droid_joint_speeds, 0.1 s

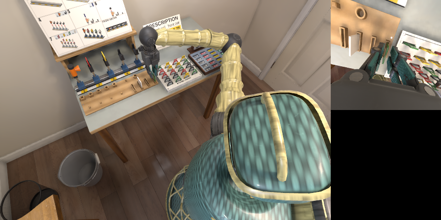R joints 152 91 48 124 101 107 -99, 493 -509 65, 0 0 -100, -72 -70 0, 19. Torso joints 407. Base. Camera 232 148 817, 14 -49 -86, -97 -26 -1

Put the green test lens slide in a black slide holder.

[-0.02, 0.00, -0.02, 0.01, -0.02, -0.04, 0.00, 0.83, 0.000, 0.000, 0.000, 0.00]
